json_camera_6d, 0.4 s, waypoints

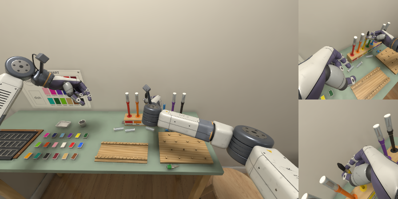R -14 -1 698, -54 -9 84, 82 -29 50, 2, tips 15 35 125, 16 59 126, 7 45 64, -10 43 57, -22 41 52. L -273 3 538, 56 80 21, -32 44 -84, 13, tips 15 -27 124, 15 -66 126, 6 -43 74, -10 -40 66, -21 -39 60. Base. Camera 558, 0 -84 -55
{"right": {"position": [-0.014, -0.001, 0.698], "rotation": [-0.198, -0.953, -0.228, 0.816, -0.289, 0.500], "gripper": 0.002, "thumb": [0.015, 0.035, 0.125], "index": [0.016, 0.059, 0.126], "middle": [0.007, 0.045, 0.064], "ring": [-0.010, 0.043, 0.057], "little": [-0.022, 0.041, 0.052]}, "left": {"position": [-0.273, 0.003, 0.538], "rotation": [0.762, -0.403, -0.506, -0.321, 0.444, -0.837], "gripper": 0.013, "thumb": [0.015, -0.027, 0.124], "index": [0.015, -0.066, 0.126], "middle": [0.006, -0.043, 0.074], "ring": [-0.010, -0.040, 0.066], "little": [-0.021, -0.039, 0.060]}, "base": [0.000, 0.000, 0.000]}

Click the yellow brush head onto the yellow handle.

{"right": {"position": [-0.015, 0.005, 0.702], "rotation": [-0.223, -0.944, -0.241, 0.817, -0.316, 0.483], "gripper": 0.000, "thumb": [0.017, 0.045, 0.122], "index": [0.017, 0.049, 0.123], "middle": [0.007, 0.045, 0.064], "ring": [-0.011, 0.043, 0.057], "little": [-0.022, 0.042, 0.051]}, "left": {"position": [-0.273, 0.003, 0.538], "rotation": [0.762, -0.403, -0.506, -0.321, 0.444, -0.837], "gripper": 0.013, "thumb": [0.015, -0.026, 0.124], "index": [0.015, -0.066, 0.126], "middle": [0.006, -0.043, 0.074], "ring": [-0.010, -0.040, 0.066], "little": [-0.021, -0.039, 0.060]}, "base": [0.000, 0.000, 0.000]}
